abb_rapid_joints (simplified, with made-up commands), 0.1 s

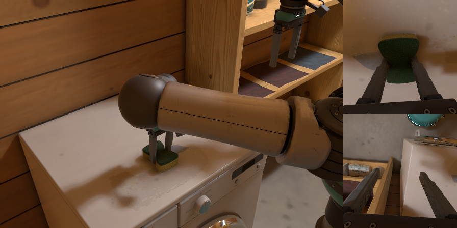R joints 111 56 -88 112 -72 103 -122, 353 -201 1093, 0 0 -100, 0 100 0, 80. L joints 99 41 -120 95 89 -61 54, 458 177 872, 12 0 -99, 0 100 0, 43. Torso joints 241. Camera -123 608 1481, 65 -53 -55, -64 -77 -1
T_ROB_R: MoveAbsJ [110.6,56.3,-87.7,111.8,-71.9,103.5,-122.1], v10, fine, tool0;
T_ROB_R: g_MoveTo 80.0;
T_ROB_L: MoveAbsJ [99.5,40.7,-120.5,95.3,89.2,-61.3,54.5], v10, fine, tool0;
T_ROB_L: g_MoveTo 42.6;
Set_torso [241.5];

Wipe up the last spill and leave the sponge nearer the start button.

T_ROB_R: MoveAbsJ [110.3,56.4,-87.9,111.9,-72.1,103.2,-122.1], v20, fine, tool0;
T_ROB_L: MoveAbsJ [98.5,36.3,-119.9,94.7,89.2,-61.1,58.3], v200, fine, tool0;
T_ROB_L: g_MoveTo 40.9;
Set_torso [243.2];
